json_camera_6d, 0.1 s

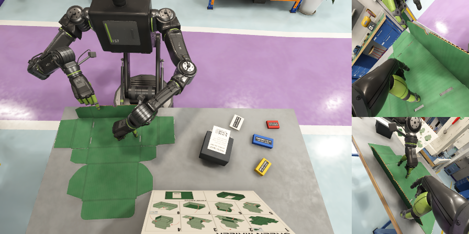R -372 -72 892, 5 55 83, 52 70 -49, 49, tips 15 3 125, 15 91 125, 6 44 74, -10 40 66, -21 39 60. L -233 82 903, -1 55 84, 100 1 0, 54, tips 13 0 126, 13 -95 126, 6 -44 70, -10 -41 63, -22 -39 57. Base. Camera 1657, 2 -46 -89
{"right": {"position": [-0.372, -0.072, 0.892], "rotation": [0.854, -0.456, 0.249, 0.517, 0.699, -0.494], "gripper": 0.049, "thumb": [0.015, 0.003, 0.125], "index": [0.015, 0.091, 0.125], "middle": [0.006, 0.044, 0.074], "ring": [-0.010, 0.040, 0.066], "little": [-0.021, 0.039, 0.060]}, "left": {"position": [-0.233, 0.082, 0.903], "rotation": [0.011, -0.836, 0.549, 1.000, 0.015, 0.003], "gripper": 0.054, "thumb": [0.013, 0.000, 0.126], "index": [0.013, -0.095, 0.126], "middle": [0.006, -0.044, 0.070], "ring": [-0.010, -0.041, 0.063], "little": [-0.022, -0.039, 0.057]}, "base": [0.000, 0.000, 0.000]}

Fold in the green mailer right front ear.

{"right": {"position": [-0.418, -0.096, 0.899], "rotation": [0.785, -0.543, 0.298, 0.619, 0.662, -0.422], "gripper": 0.049, "thumb": [0.015, 0.003, 0.125], "index": [0.015, 0.090, 0.125], "middle": [0.006, 0.044, 0.074], "ring": [-0.010, 0.040, 0.066], "little": [-0.021, 0.039, 0.059]}, "left": {"position": [-0.231, 0.086, 0.913], "rotation": [0.015, -0.841, 0.540, 1.000, 0.012, -0.010], "gripper": 0.052, "thumb": [0.015, -0.003, 0.125], "index": [0.015, -0.091, 0.127], "middle": [0.006, -0.044, 0.069], "ring": [-0.010, -0.041, 0.062], "little": [-0.021, -0.040, 0.057]}, "base": [0.000, 0.000, 0.000]}
